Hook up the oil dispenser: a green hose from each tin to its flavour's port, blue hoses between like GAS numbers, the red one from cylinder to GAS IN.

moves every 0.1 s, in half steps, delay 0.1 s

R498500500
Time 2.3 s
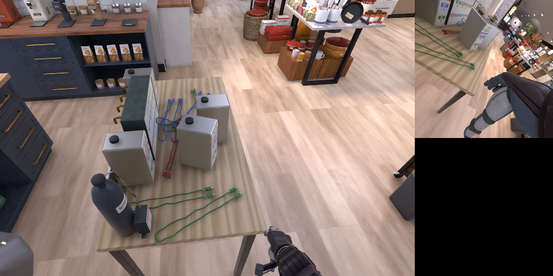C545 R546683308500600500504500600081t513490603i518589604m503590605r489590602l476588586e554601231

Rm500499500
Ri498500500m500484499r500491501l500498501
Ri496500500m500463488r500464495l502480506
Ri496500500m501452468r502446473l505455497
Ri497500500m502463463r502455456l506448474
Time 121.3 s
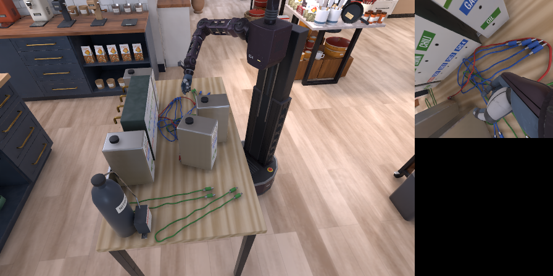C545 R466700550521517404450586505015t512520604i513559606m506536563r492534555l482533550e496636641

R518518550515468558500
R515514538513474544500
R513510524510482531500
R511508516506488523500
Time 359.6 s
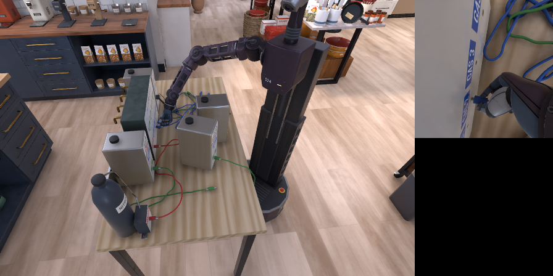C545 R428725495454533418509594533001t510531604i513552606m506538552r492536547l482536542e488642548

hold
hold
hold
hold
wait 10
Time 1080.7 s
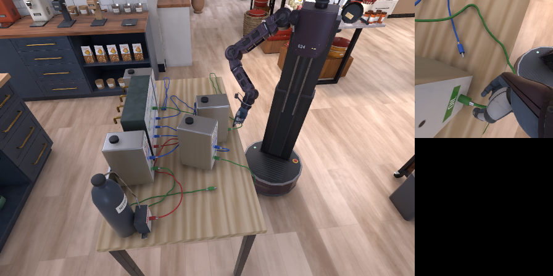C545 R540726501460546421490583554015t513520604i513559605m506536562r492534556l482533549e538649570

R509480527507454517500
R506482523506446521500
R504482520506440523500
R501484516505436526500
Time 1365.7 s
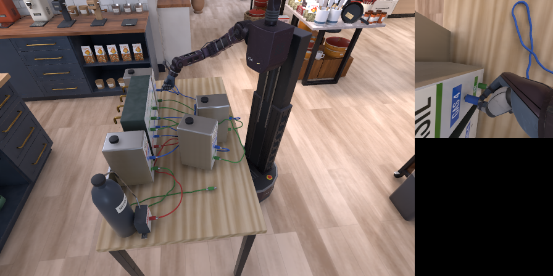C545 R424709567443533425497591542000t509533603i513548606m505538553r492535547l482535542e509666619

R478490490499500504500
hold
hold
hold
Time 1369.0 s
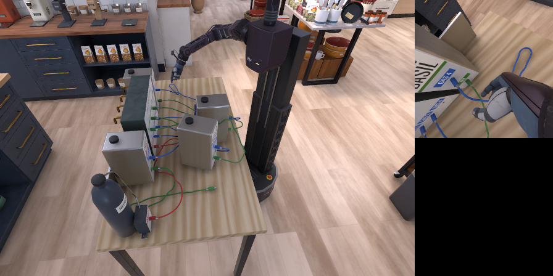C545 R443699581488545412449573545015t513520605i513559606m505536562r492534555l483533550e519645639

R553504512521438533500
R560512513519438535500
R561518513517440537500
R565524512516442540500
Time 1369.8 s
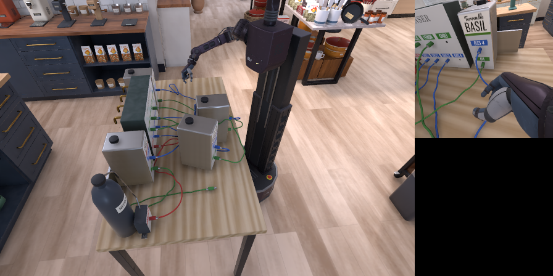C545 R468706588525570433404526492015t513520605i513559606m505536562r492534555l483533550e540652642

R548524507502458530500
R538518505501466524500
R529514505500474520500
R521512502499480515500
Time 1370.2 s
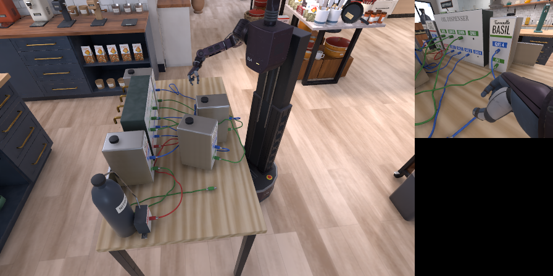C545 R478712590527577441407506465015t513520605i513559606m505536562r492534555l483533550e550658639

R515508501498486509500
R508504498
hold
hold
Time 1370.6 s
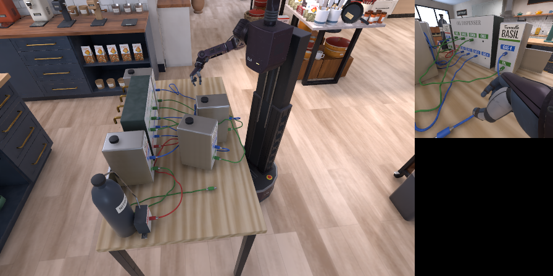C545 R482713591527578443410498456015t513520605i513559606m505536562r492534555l483533550e552661637

hold
B499503495
B496512482
B492521468
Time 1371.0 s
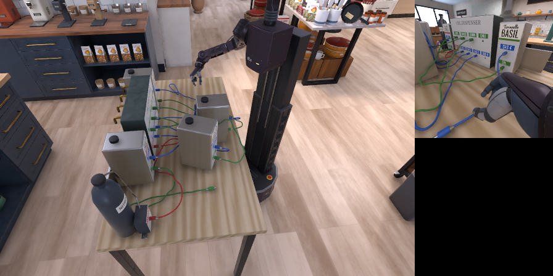C545 R482714592526577443410499457015t513520605i513559606m505536562r492534555l483533550e553661637

B491525463
B494518473
hold
hold
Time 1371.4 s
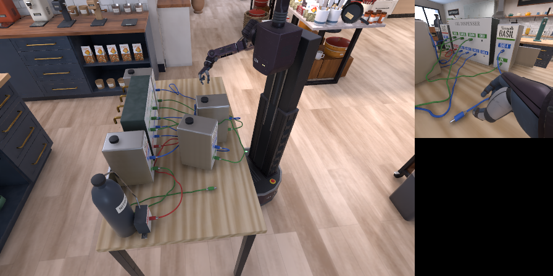C545 R496713594521578441406498465015t513520605i513559606m505536562r492534555l483533550e569661634

hold
hold
hold
hold
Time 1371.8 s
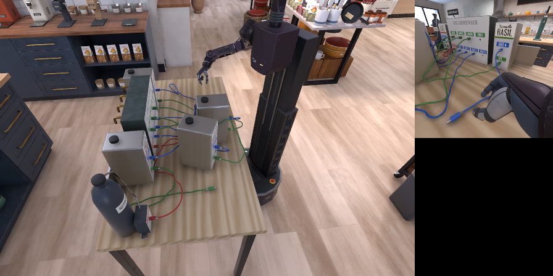C545 R493714595521577440407499465015t513520605i513559606m505536562r492534555l483533550e568661634

hold
hold
hold
R499502494500498500500
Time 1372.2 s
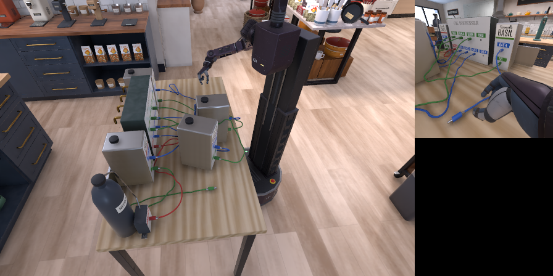C545 R494713595521578441407499465015t513520605i513559606m505536562r492534555l483533550e569661634

R501506482498494498500
R501516465496486499500e475510497
R500526449493478497500e458512496
R500532437491470498500e444514492
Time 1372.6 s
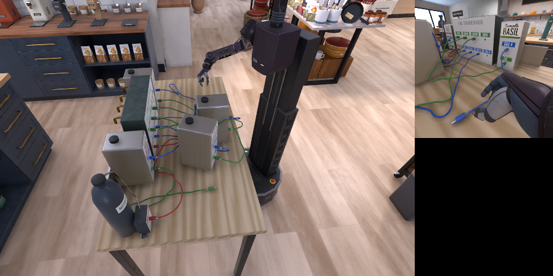C545 R494716591526576440409498458015t513520605i513559606m505536562r492534555l483533550e566662634

R501536431489464498500e433514490
R505538430492460500500e424512488
R508536437494458499500e418506487
R509534451496456501500e416498486
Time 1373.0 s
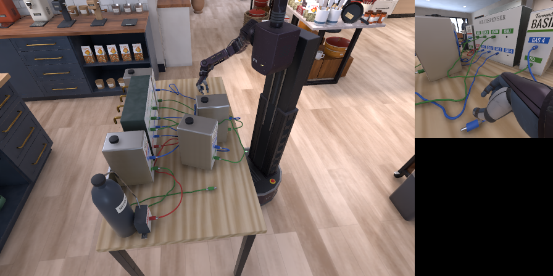C545 R495723577542572444423496437015t513520605i513559606m505536562r492534555l483533550e554665632

R507532470498458502500e418490485
R502528489503462504500e422482488
R497524507505466505500e431474491
R494518522507472507500e440474493
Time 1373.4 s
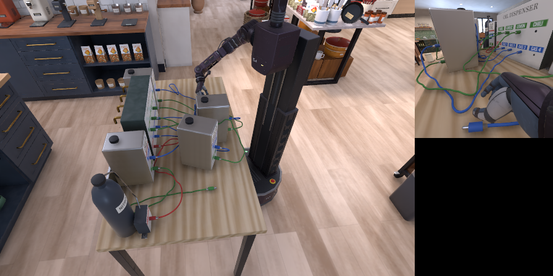C545 R497730573555572458444495417015t513520605i513559606m505536562r492534555l483533550e537664629

R492512530507476507500e450472495
R492508532507482507500e461474497
R492504530507488505500e471480497
R494500522505492505500e482484499
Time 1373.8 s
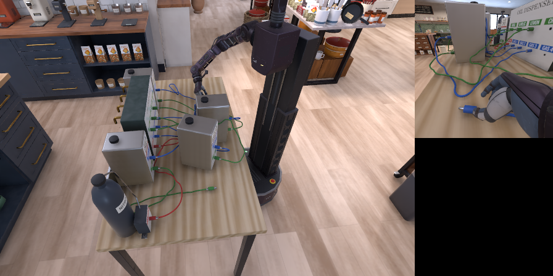C545 R495732580557576470458496410015t513520605i513559606m505536562r492534555l483533550e526658628

R496500511
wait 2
R502498498
hold
R504500497
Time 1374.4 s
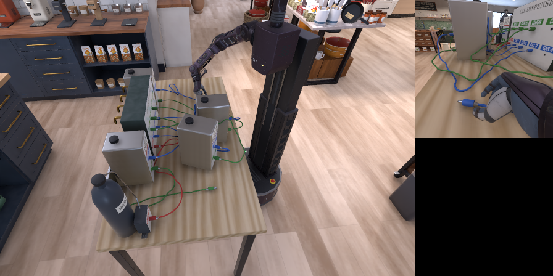C545 R494732582557578473460497408015t513520605i513559606m505536562r492534555l483533550e524656628

R511504492500498500500
R519510484500496500500
R528518476502494500500
R532524474502494500500
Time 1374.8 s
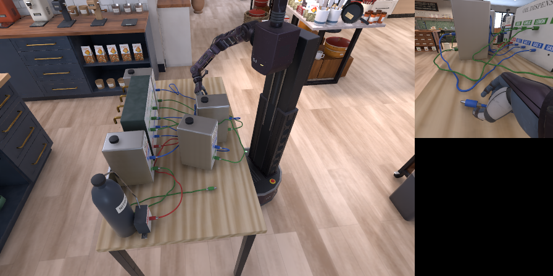C545 R497734580557578474461497408015t513520605i513559606m505536562r492534555l483533550e525657628

R523528481
R510528490500498500500
R503522495
R502514498
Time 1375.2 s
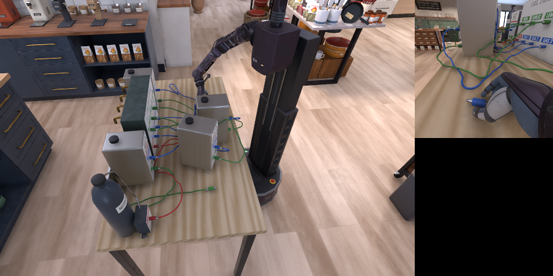C545 R500739577558578476464498407015t513520605i513559606m505536562r492534555l483533550e526661626

R502510498
R504508497t498504500i500495500
hold
Rt497505500i499495500
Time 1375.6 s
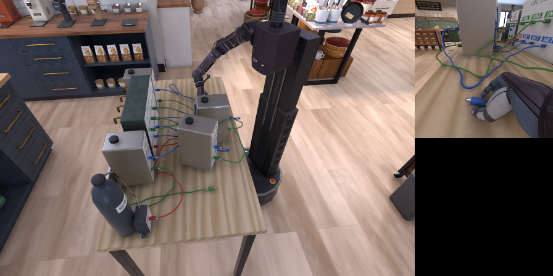C545 R500740577558578475464497407015t515520605i513558606m505536562r492534555l483533550e526662625

Rt497506500i500493500
Ri500493500
Rt497506499i500492499
Rt497506499i500490499
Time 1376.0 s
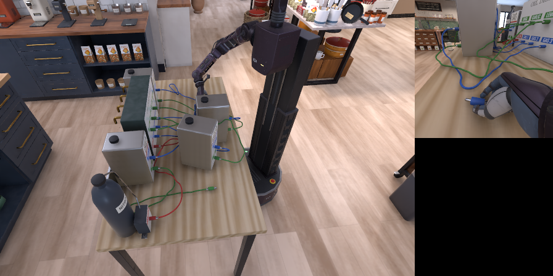C545 R500740577558578475464497407009t515524605i513556607m505536562r492534555l483533550e526662625

Rt498506500i501489499
Rt498505500
Rt499505498i501489496
Rt500516493i503477490m500500498r500500498l500500499
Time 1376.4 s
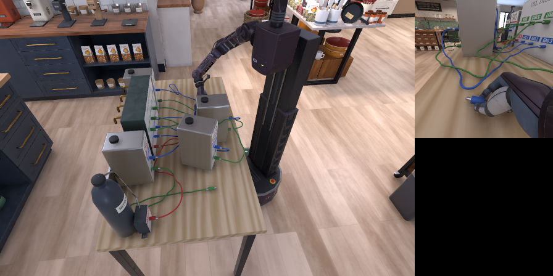C545 R500740577558578475464497407004t515529605i514553608m505536562r492534555l483533550e526662625

Rt501526487i505467483m500500497l500500498
Rt502529485i506467481r500500497
R506502499t501528486m500500497l500500498
R504494501i505467482m500500497r500500498l500500498
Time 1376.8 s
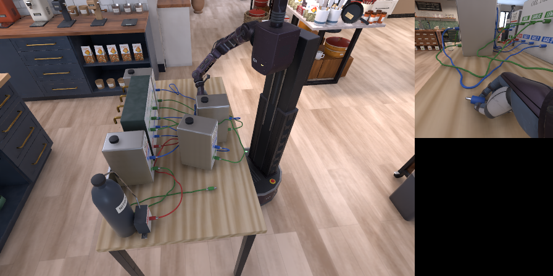C545 R500740577558577475464497407002t515529604i514551606m505536560r492534553l482533548e526662625

R502478502r500500498
R502460500t502526488i506470485m500500497r500500498l500500498
R502452498t501518493i504478491r500500498
R502454498t500513495i503483494m500500497r500500498l500501498
